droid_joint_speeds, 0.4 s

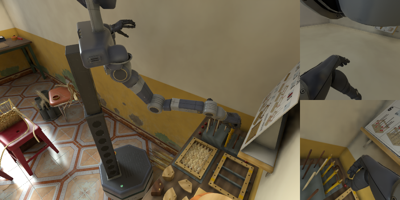R joints 16 38 29 61 9 -48 -34, 633 -482 216, 27 -8 -96, 92 -28 28, 9, tips 14 30 124, 16 58 126, 4 49 122, -10 40 66, -21 39 60. L joints 91 33 6 135 118 -94 -41, 280 317 601, 89 -2 -45, -35 58 -73, 96, tips 15 12 123, 21 -106 124, 4 -106 125, -13 -107 122, -28 -104 102. Torso joints 763. Base. Camera -33 -979 980, 25 75 -62, 94 -35 -5

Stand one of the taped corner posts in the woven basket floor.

[0.02, -0.02, -0.01, -0.16, 0.05, 0.17, -0.06, 0.91, 0.000, 0.000, 0.000, 0.000, 0.000, 0.000, 0.000, 0.000, 0.000, 0.000, 0.000, 0.000, 0.000, 0.000, 0.000, 0.00, 0.00, 0.00, 0.00, 0.00, 0.00, 0.00, 0.00, 0.000, 0.000, 0.000, 0.000, 0.000, 0.000, 0.000, 0.000, 0.000, 0.000, 0.000, 0.000, 0.000, 0.000, 0.000, 0.000, 0.000, 0.000, 0.000]
